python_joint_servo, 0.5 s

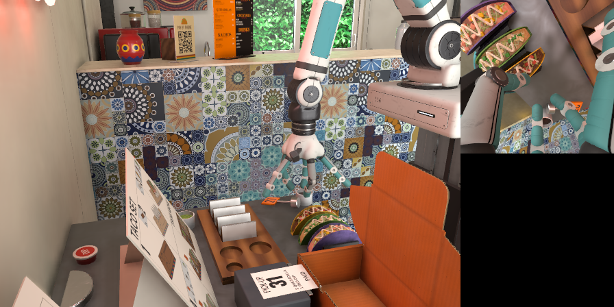R joints -1 31 135 3 14 88, 412 8 949, 0 1 -100, 0 -100 -1, 43, tips 0 -30 146, 111 -36 130, 17 24 147, -17 24 147, -111 -37 131. Torso joints 832. Base. Camera 819 860 1360, -23 -92 -32, -97 25 -2
arm.servo_j([-0.011, 0.536, 2.358, 0.050, 0.247, 1.533])
arm.gripper.move(0.043)
arm.move_thumb(0.000, -0.030, 0.146)
arm.move_index(0.111, -0.036, 0.130)
arm.move_middle(0.017, 0.024, 0.147)
arm.move_ring(-0.017, 0.024, 0.147)
arm.move_little(-0.111, -0.037, 0.131)
torso.move(0.832)
base.move(0.000, 0.000, 0.000)

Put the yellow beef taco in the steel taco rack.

arm.servo_j([-0.076, 0.491, 2.442, 0.012, 0.206, 1.635])
arm.gripper.move(0.044)
arm.move_thumb(0.000, -0.031, 0.146)
arm.move_index(0.112, -0.036, 0.130)
arm.move_ring(-0.018, 0.024, 0.147)
arm.move_little(-0.113, -0.037, 0.129)
